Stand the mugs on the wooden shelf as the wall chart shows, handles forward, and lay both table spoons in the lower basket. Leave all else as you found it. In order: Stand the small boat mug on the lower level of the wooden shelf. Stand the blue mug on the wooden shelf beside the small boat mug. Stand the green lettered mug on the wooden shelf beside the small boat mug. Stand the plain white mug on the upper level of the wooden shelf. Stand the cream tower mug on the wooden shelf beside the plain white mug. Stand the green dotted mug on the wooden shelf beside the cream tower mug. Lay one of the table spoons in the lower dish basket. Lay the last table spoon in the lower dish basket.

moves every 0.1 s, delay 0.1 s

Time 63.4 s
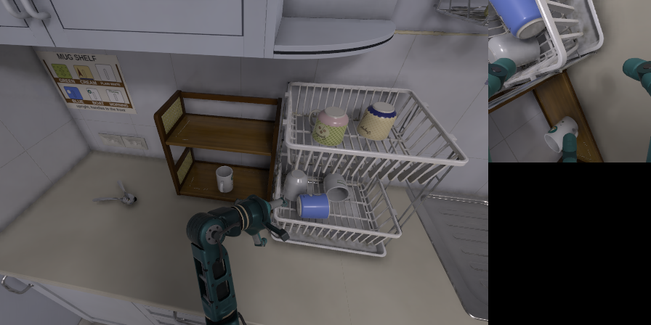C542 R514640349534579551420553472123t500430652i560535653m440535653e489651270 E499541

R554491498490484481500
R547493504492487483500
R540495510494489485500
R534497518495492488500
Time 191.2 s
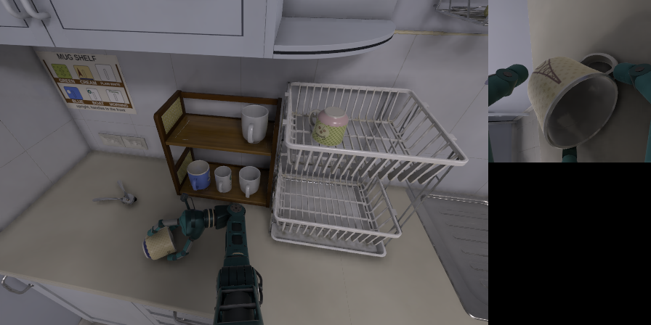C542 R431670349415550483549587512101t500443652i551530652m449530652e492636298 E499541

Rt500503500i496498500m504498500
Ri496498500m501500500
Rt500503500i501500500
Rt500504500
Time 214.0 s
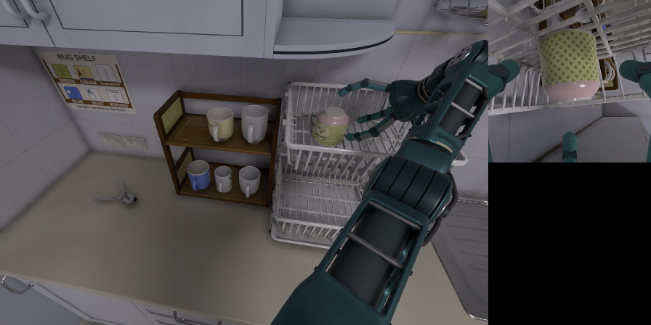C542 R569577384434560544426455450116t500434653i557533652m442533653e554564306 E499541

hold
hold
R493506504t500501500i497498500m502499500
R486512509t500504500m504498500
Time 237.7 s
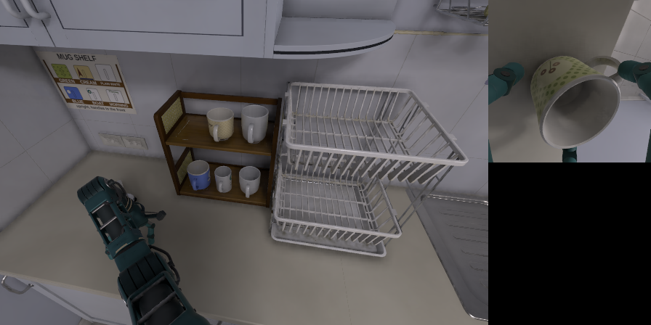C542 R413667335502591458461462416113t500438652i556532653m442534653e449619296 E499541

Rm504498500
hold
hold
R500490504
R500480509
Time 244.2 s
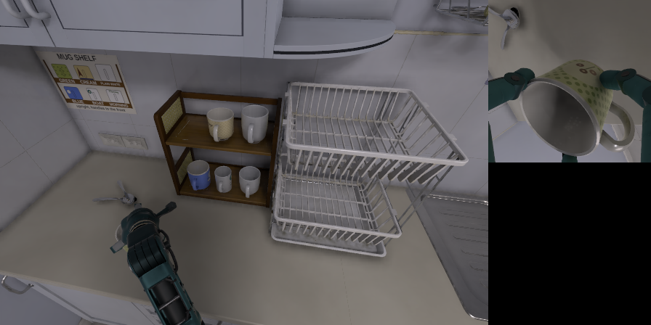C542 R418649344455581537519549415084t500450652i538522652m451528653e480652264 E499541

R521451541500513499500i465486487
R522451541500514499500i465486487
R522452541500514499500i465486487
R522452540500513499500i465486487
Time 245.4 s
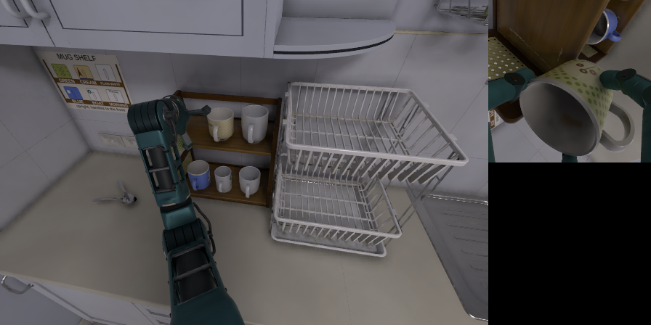C542 R445596395482583552473547416084t500450651i538522652m451528653e466612312 E499541

R512493539498508499500i465488488
R509498538498507499500i465489488
R506502533497506499500i465489488
R504503526497505499500t499526495i465489488
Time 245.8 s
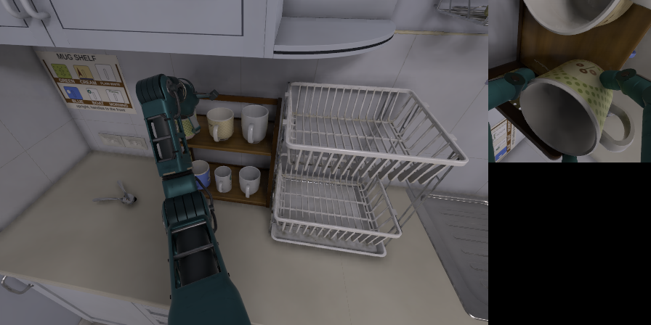C542 R450594409489586550465544417084t500450652i538522652m451528653e467598320 E499541

R502505519498503499500t499526495i466489488
R501506514498502499500t499526495i466490489
R501509509t499526495i466490489
R501509504t499526495i466490489
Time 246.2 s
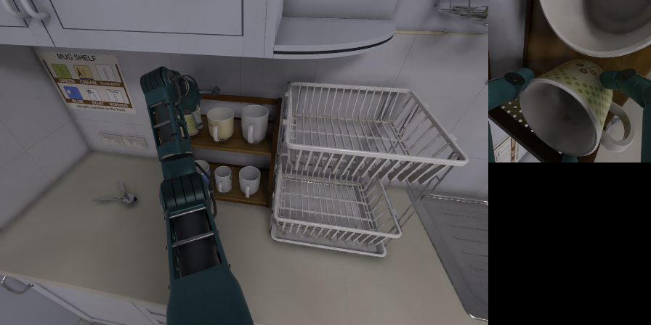C542 R452596418493588547461541417084t500450652i538522652m451528653e468588323 E499541

R500507501t499525495i466490489
Rt499525495i466490489
Rt499525495i466491489
Rt499525495i466491489
R499501499t499519497i476490493m533481492
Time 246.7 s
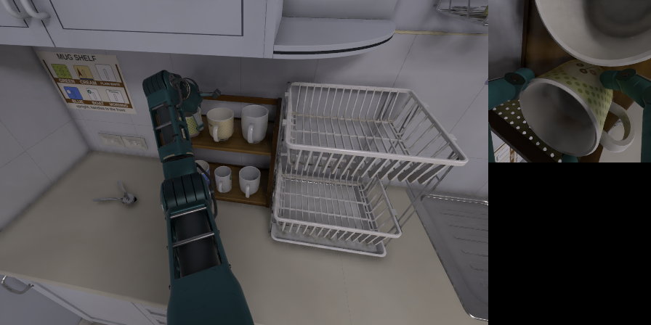C542 R452598419493588547461541417084t500450651i538522652m451528653e468588323 E499541

Rt500507499i491498498m512493499
Rt500499500i501500500m499500500
R500501500t500499500
Rt500499500i501501500m499500500
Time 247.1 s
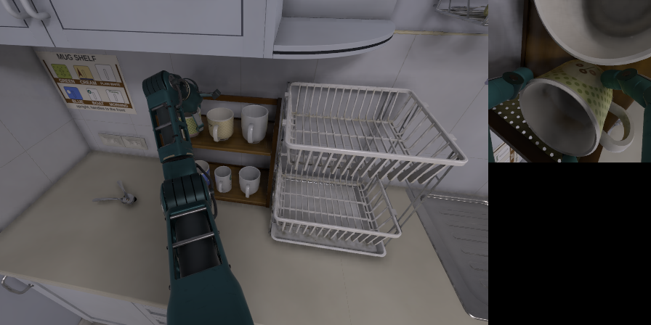C542 R452598419493588547461541417088t500448651i540523652m449529652e468588323 E499541

Rt500499500i502501500m499501500
Rt500495500i506504500m496502500
Rt500488500i515508500m490506500
Rt500488501i514508501
Rt500493501i510506500m495503500
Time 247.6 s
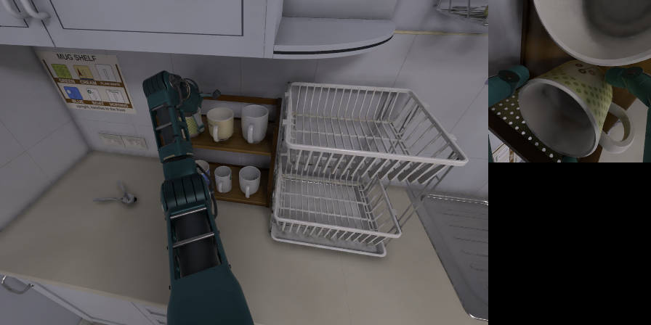C542 R452599419493588547461541417101t500441652i547527652m444532653e468588323 E499541

Rm501500500
Rm503498500
Rm504498500
hold
hold
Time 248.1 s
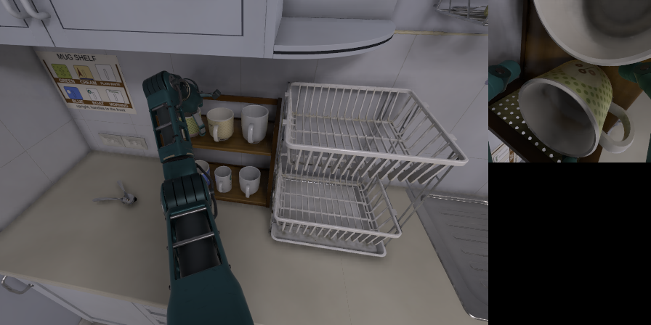C542 R452599419493588547461541417115t500434653i557533652m443533653e468588323 E499541

R501493495503500501500
R501485491506500501500
R502479488508500501500
R502479488508501501500
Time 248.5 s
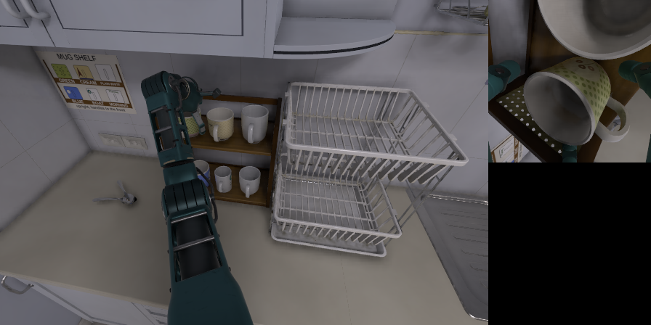C542 R452596417492586551461544419114t500434653i557533652m443533653e468591322 E499541

R502486491505501501500
hold
hold
hold
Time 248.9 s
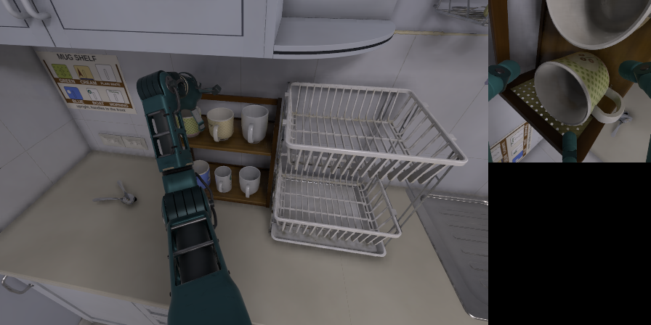C542 R453590414492582557460550423114t500434653i557533652m443533653e467595321 E499541

R499497494502501506500t500502500i497498500m502499500
R498493487504503512500t500508500i492496500m507496500
R495492480504504517500t500511500i489494500m510494500
R490492477503505520500t500509500i489494500m510494500
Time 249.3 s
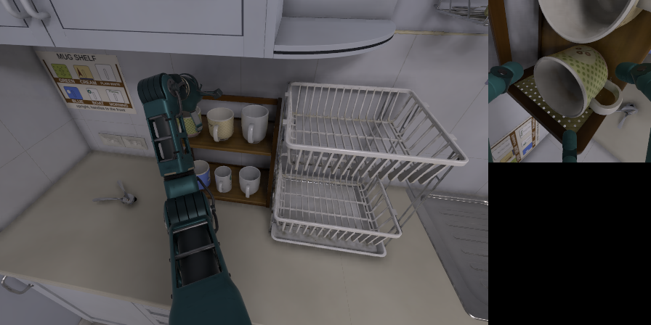C542 R452588411485578560453548426104t500440653i552530652m448530653e468598320 E499541

R479495474501507524500t500506500i489494500m510494500
R470499472499508527500t500504500i489494500m510494500
R461504471496509529500t500505500i490494500m510494500
R458509473494510530500t500507500i490494500m510494500
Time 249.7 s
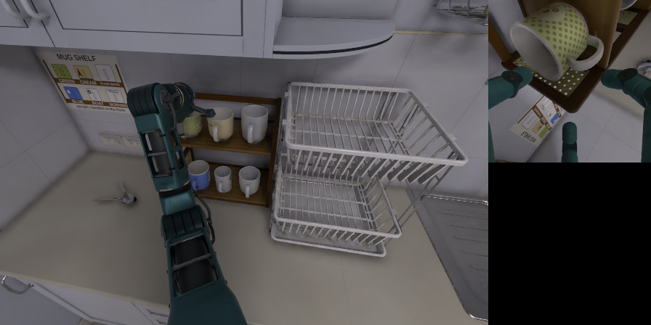C542 R444586402467570564435532431081t500447653i540523652m458524653e466605316 E499541

R459515478491510529500t500512500i490494500m511494500
R463520484489510529500t500512500i490494500m511494500
R468525489488510529500t500512500i490494500m511494500
R471527493487510528500t500513500i491495500m510494500
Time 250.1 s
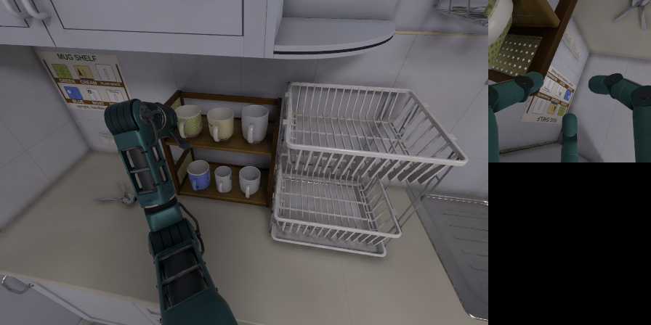C542 R425593392447558563419489443051t500461653i526515652m473516653e460610311 E499541

R476526496487509524500t500513500i496498500m505497500
R481521498489507519500t500507500
R489512499493504511500t500507497i488493495m512493495
Rt500503500i498499500m502499500
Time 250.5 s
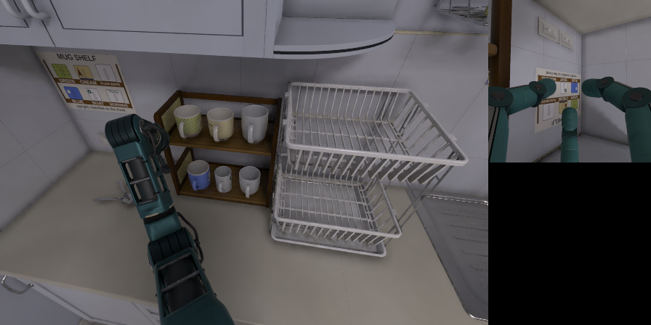C542 R415602390438549561422455457032t500475653i520512652m480512653e460614308 E499541

Rt500506498i494497497m507496497
R501499500500500500500t500516494i485491491m516491490
Rt500500501i501500501m499500500
R500500500i508505504m491505504 B499500505
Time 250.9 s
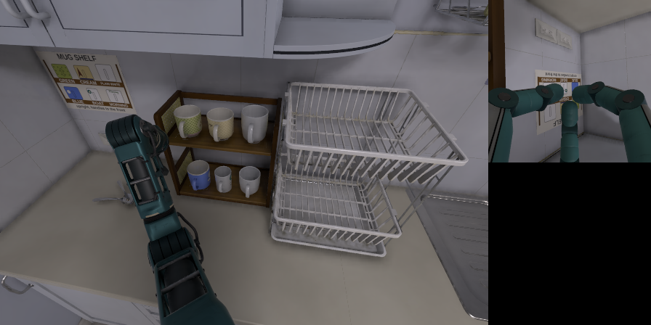C542 R415602390437549561422453458003t500487648i508504646m493504646e460614308 E499541

B497500513
B494500524
R498499498i502501501m498501501 B491500534
B489500544
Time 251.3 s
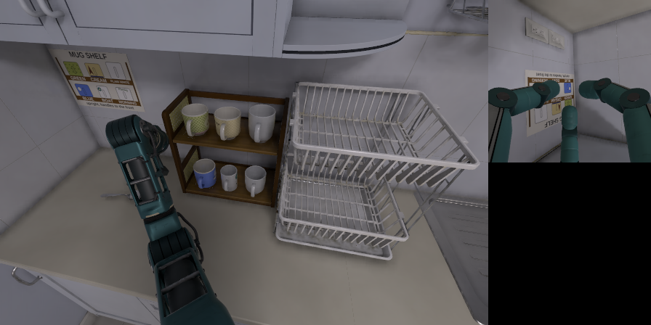C542 R415603390437549560422453458025t500479652i518510652m482510652e459614307 E499541

B487499553
B485499561
R499500499 B483499567
B481499573
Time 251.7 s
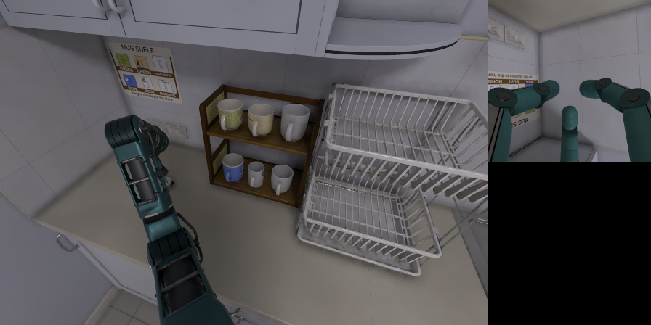C542 R415603390437549560422453458026t500478653i519511652m482511652e461614309 E499541

B480499578
B479498582
B479498586
B478498587
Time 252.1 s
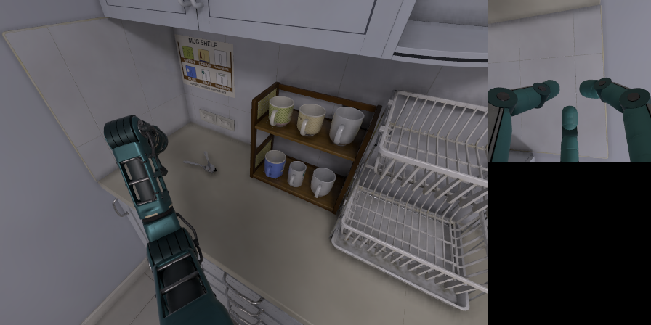C542 R414603390437549561422453458026t500478653i519511652m482511652e462614310 E499541

R500500500 B478498585
B478498584
B479498582
B480498579
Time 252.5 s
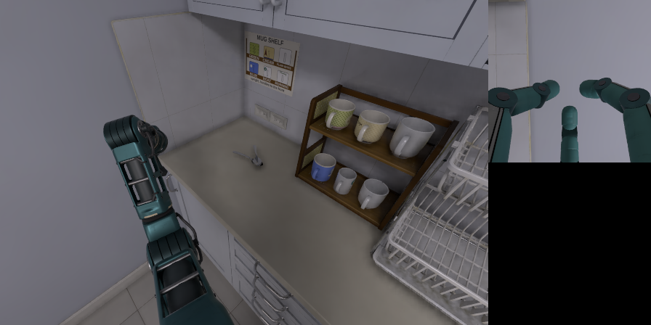C542 R414603390437549561422453458026t500478653i519511652m482511652e462614310 E499541

B481498574
B483499568
B485499561
R502500501 B487499553
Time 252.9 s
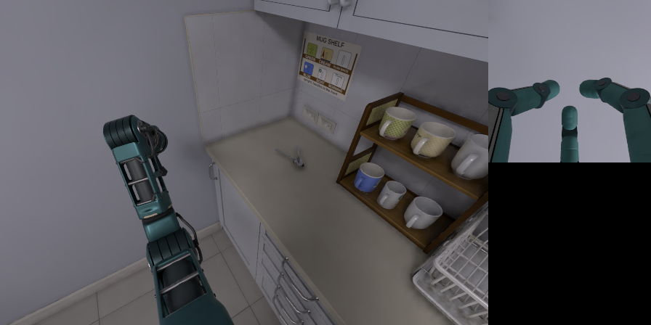C542 R414603390438549561422453458026t500478653i519511652m482511652e461614309 E499541

R502500501 B488499546
B491499536
B493499526
R502500501 B496499516
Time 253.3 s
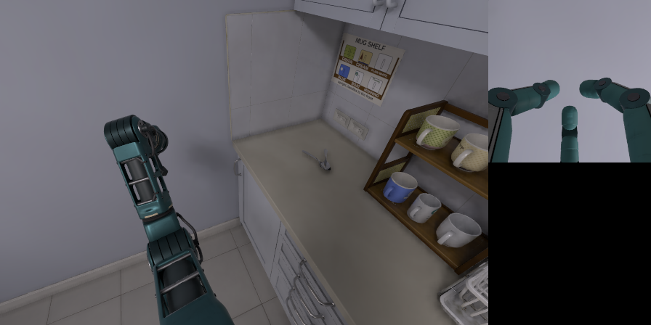C542 R415602390438549561422453458026t500478653i519511652m482511652e460614309 E499541

B499499507
R502500502 B509500501
B523499500
B539500501
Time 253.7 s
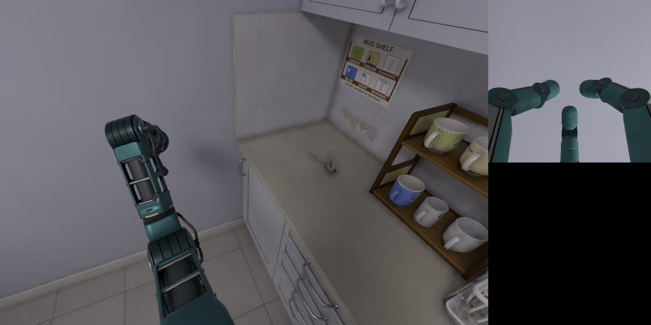C541 R415602390437549561422453458026t500478653i519511652m482511652e459614308 E499541

B551500504
B559500505
B563500503
B561500503
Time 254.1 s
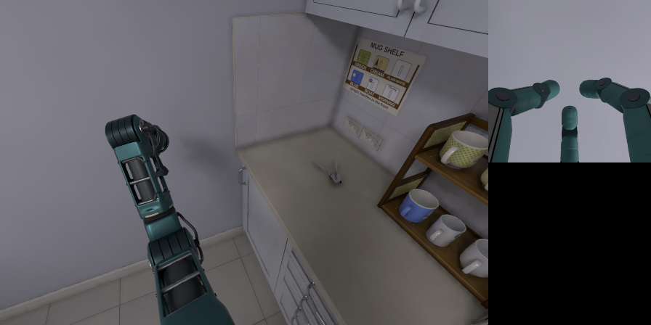C542 R415603390437549561422453458026t500478653i519511652m482511652e460614304 E499541

B555500502
B544500501
B531500501
B515500501
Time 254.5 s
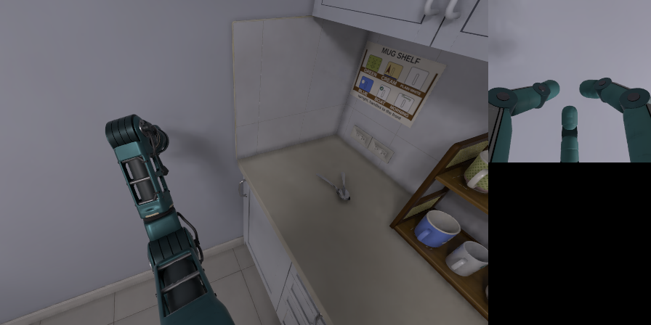C542 R415603390437549560422453458026t500478653i519511652m482511652e460614305 E499541

B504500497
B500500488
B501500476
R502501501 B503500465
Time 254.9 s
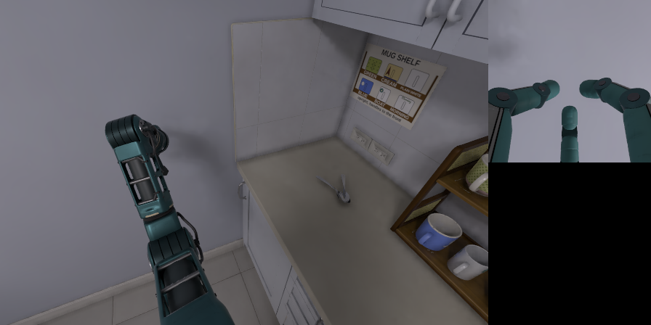C542 R415602390437549561422453458026t500478653i519511652m482511652e460614308 E499541

R503503505 B504500455
B506500447
B507500440
R501498498 B507500434
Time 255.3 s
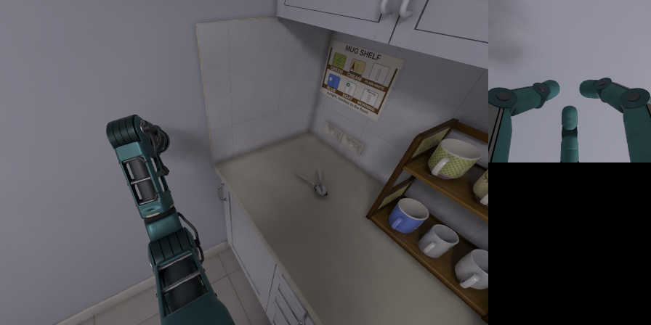C542 R415603390437549561422453458026t500478653i519511652m482511652e458614306 E499541

B507500428
R501500501500501500500 B508500422
B508500419
R501500501 B509499415
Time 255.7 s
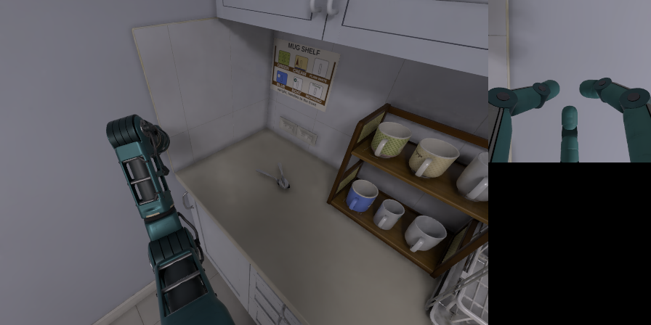C542 R416602390438549561422453458026t500478653i519511652m482511652e460614308 E499541

B509499414
B509499414
B508499416
B508499418
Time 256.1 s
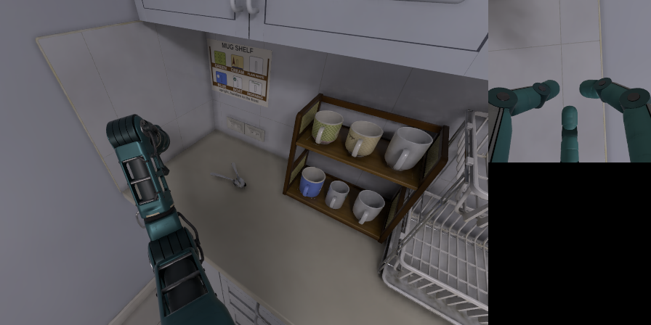C542 R416603390438549561422453458026t500478653i519511652m482511652e457614306 E499541

B508499421
B508499426
B507500431
B506500439
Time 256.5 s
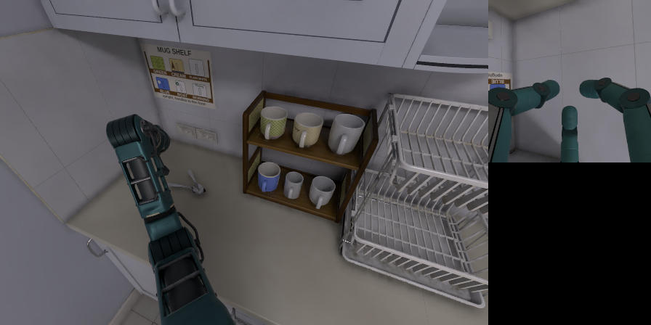C542 R416602390438549561422453458026t500478653i519511652m482511652e458614307 E499541

R499500499 B505500447
B505500455
B504500464
R499500499 B503500474
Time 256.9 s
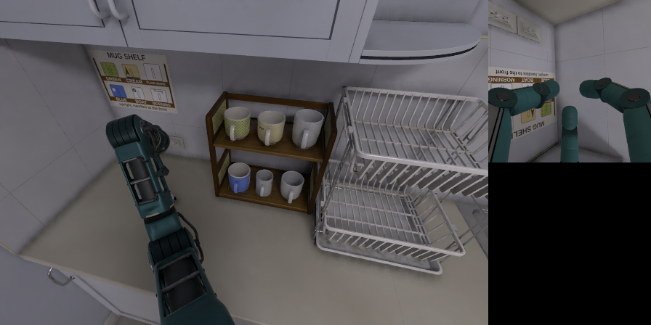C542 R415602390438549561422453458026t500478653i519511652m482511652e459614307 E499541

B501500484
R498499498500499500500
hold
R499499499
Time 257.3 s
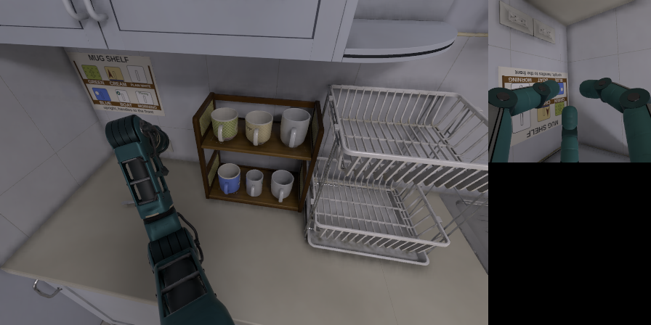C542 R415603390437549560422453458026t500478653i519511652m482511652e460614308 E499541

hold
hold
hold
hold
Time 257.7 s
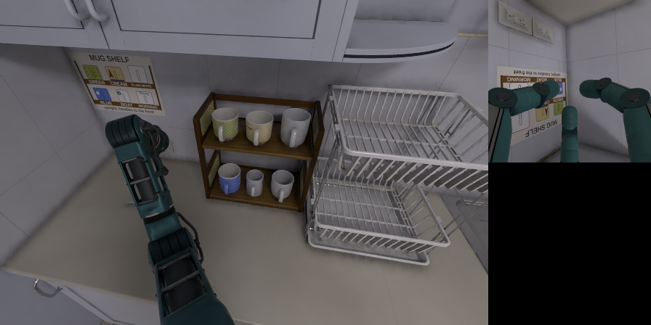C542 R415602390437549560422453458026t500478653i519511652m482511652e460614308 E499541

hold
hold
R500504500e500504500
R500511500e500511500
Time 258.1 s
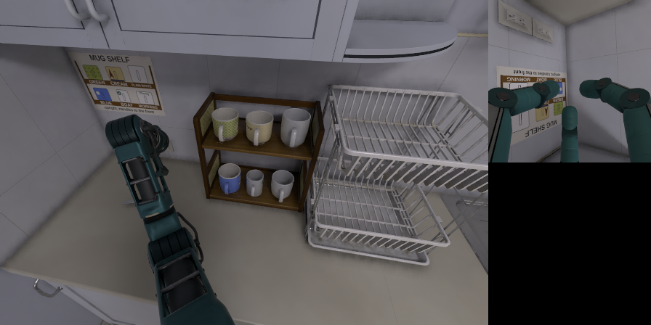C542 R415602390437549560422453458026t500478653i519511652m482511652e460614308 E499541

R500518500e500518500
R500523500e500523499
R500528500e501526498
R500526500e501525499
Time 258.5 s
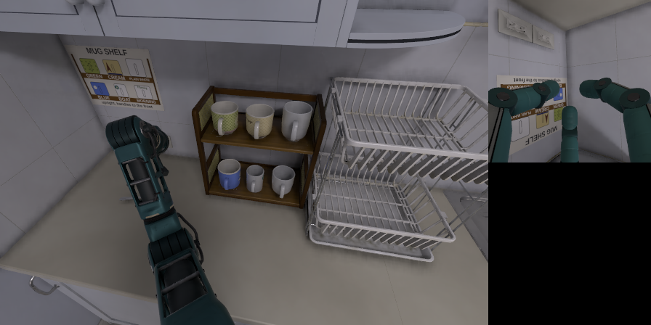C542 R415603390437549560422453458026t500478653i519511652m482511652e460614308 E499541

R500524500e501524499
R500521500e500521500
R500521500e500521500
R500521500e500521500
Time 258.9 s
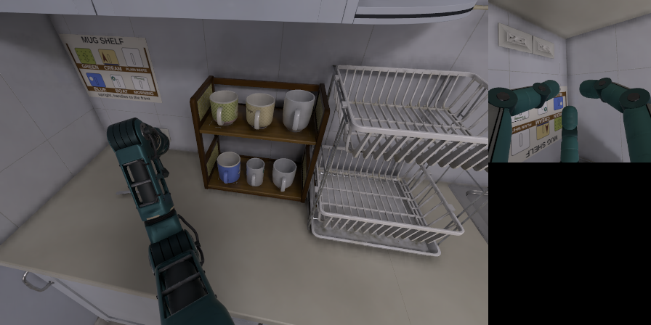C542 R415604390437549560422453458026t500478653i519511652m482511652e460615307 E499541

R500521500e500522500
R500521500e500522500
R500522500e500522500
R501521500e500522500
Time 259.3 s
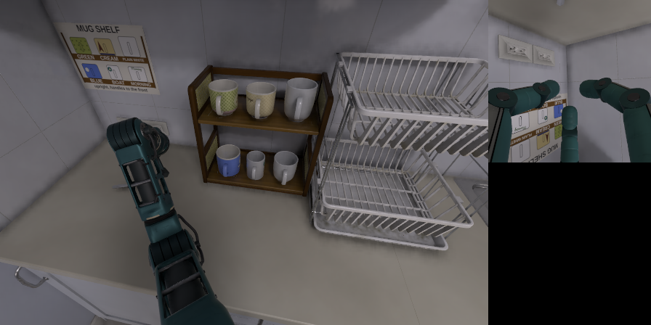C542 R415604390437549560422453458026t500478653i519511652m482511652e460615307 E499541

R501522500e500522500
R500521500e500521500
R500519500e499519501
R500513500e499516502
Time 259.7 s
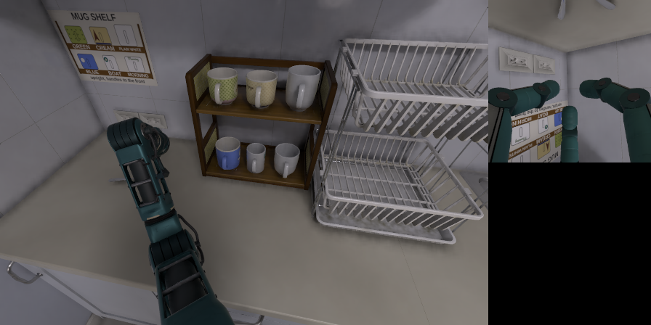C542 R415604390437549560422453458026t500478653i519511652m482511652e460614307 E499541

hold
R500501500
hold
hold
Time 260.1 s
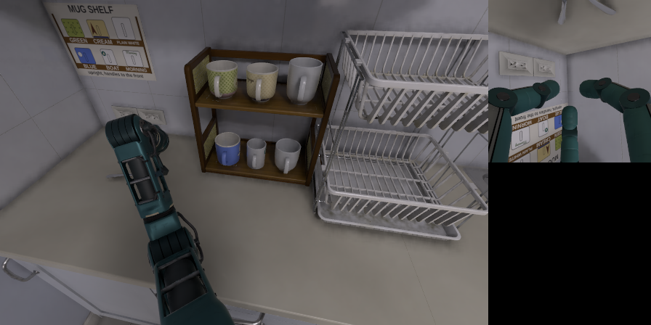C542 R415602390437549561422453458026t500478653i519511652m482511652e460614308 E499541

hold
R499511503497501499500
R497523506494502498500
R495536509490503498500
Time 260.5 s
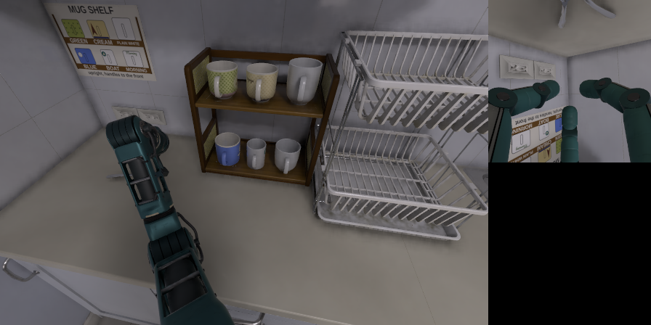C542 R415604390438550560422453459026t500478653i519511652m482511652e460614308 E499541

R494544511489504497500
R494545511489504497500
R494541510490504498500
R494533509492503499500
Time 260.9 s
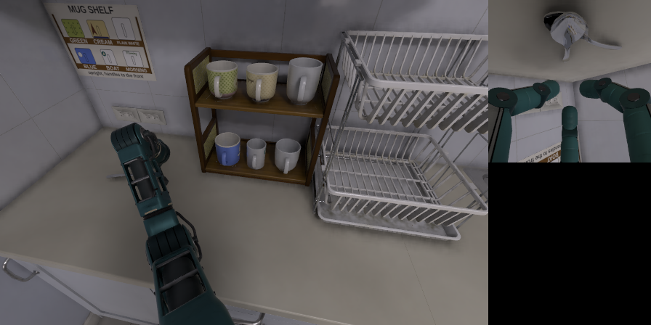C542 R413621394443561555418451469026t500478653i519511652m482511652e459613308 E499541

R494525508495502499500
R496513505
R498505501499501499500
hold
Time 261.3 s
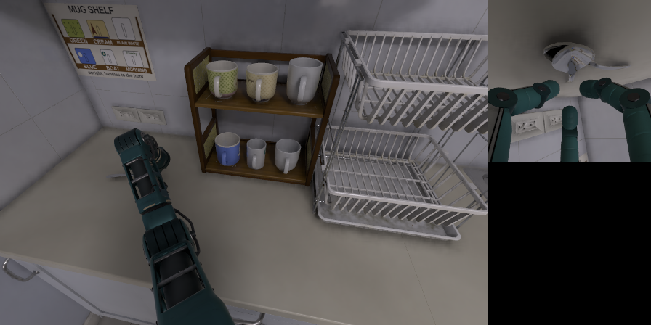C542 R411632397445566552417450476026t500478653i519511652m482511652e458609310 E499541

R500499500500500500500
R500501501
R494506504500499500500
R488512508
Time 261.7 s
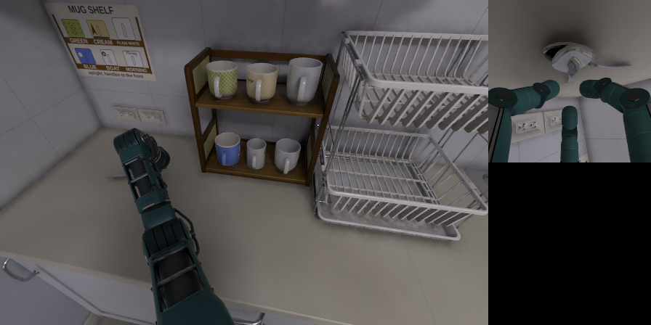C542 R410632398446566552417450477026t500478653i519511652m482511652e458609310 E499541

R485515511500499500500
R486516512
R489513511
R492509508
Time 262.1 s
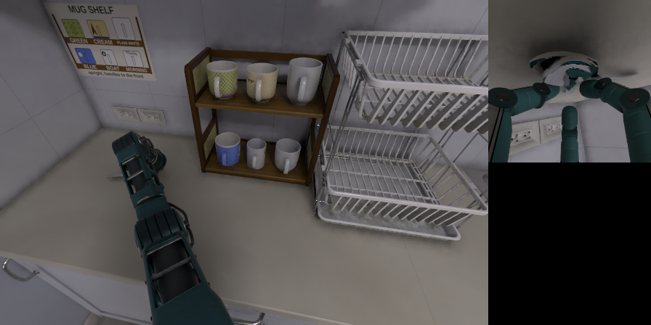C542 R405637401445566551417450476026t500478653i519511652m482511652e455603312 E499541

hold
hold
R499503500i502501501
hold
hold
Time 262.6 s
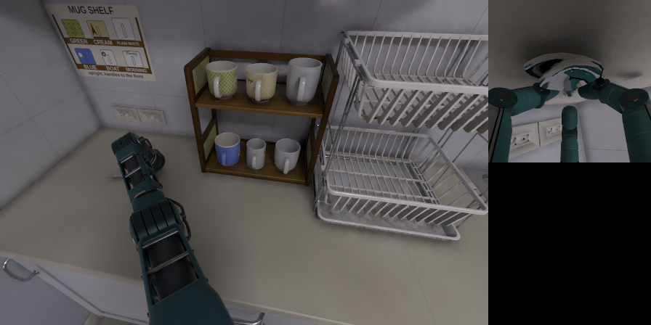C542 R403639404445566551417450476025t500478653i517510652m482511652e454598314 E499541

Rt500503500i500500501m502499500
Rt500505500i497498501m504498500
Rt500505500m504498500
R500503500t500505500i496498500m504498500
Rt500505500i496497500m504498500
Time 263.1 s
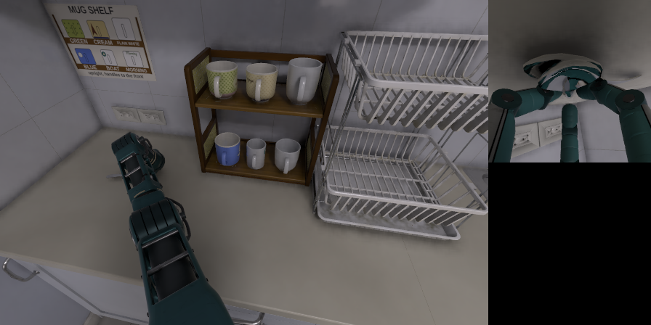C542 R403639404445566551417449476018t500483653i515508653m484509652e454598314 E499541

Rt500505500i496498500m504498500
Rt500505500i496498500m504498500
Rt500500499i501500500m504497500
Rm504497500
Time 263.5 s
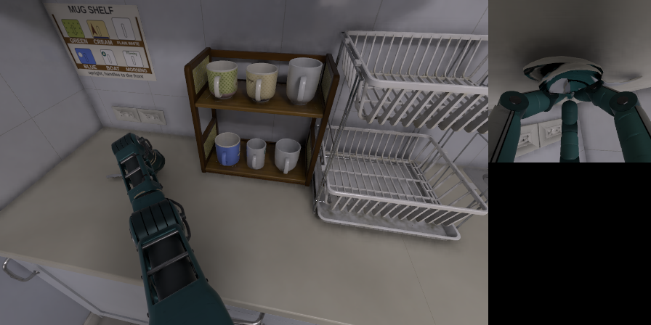C542 R403640404445566551417450476010t500487653i511506653m488507653e454598313 E499541

Rm505497500
Rt500506498i494496497m504498497
Rt500510496i488493494m508495494
Rt500513495i484490491m513493491
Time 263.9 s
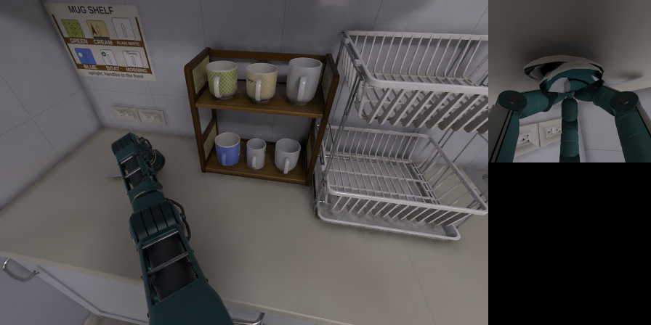C542 R403640404445566551417450476007t500488652i511506653m491505653e454598313 E499541

Rt500510496i487492493m511494493
R500500500t500511495i486492492m512493493
R500494500i485491491
R500486500t500511494
R499478500m509495494
